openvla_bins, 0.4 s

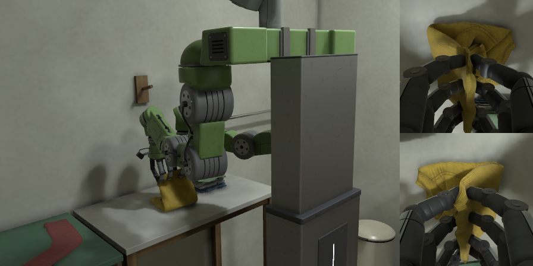R -72 172 1534, -3 99 10, 53 10 -84, 1, tips 19 -10 146, 18 7 144, -18 8 145, -18 -8 145. L -147 185 1490, 16 96 22, -53 -11 84, 1, tips 19 10 144, 18 -7 143, -18 -8 144, -18 9 144. Base. Camera 579, -4 -98 -20

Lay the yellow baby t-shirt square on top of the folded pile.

119 148 150 128 128 128 0 128 133 124 128 121 123 128 121 123 128 134 122 118 148 150 127 128 127 0 128 128 128 128 128 128 128 128 128 128 128 128 128 128 128
